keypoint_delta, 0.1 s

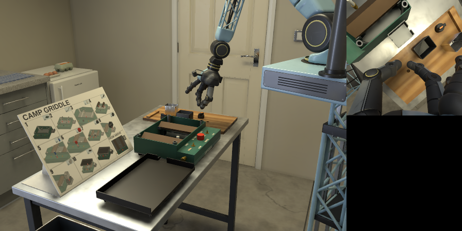R 136 478 1557, -30 95 -1, -34 -9 94, 12, tips 0 -19 176, 30 124 157, 0 17 178, -30 124 157. Base. Camera 611, 0 33 94, 100 1 0

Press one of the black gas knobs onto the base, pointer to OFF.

R503503526502500494493498499t500499500i500501499m500501500r500501500
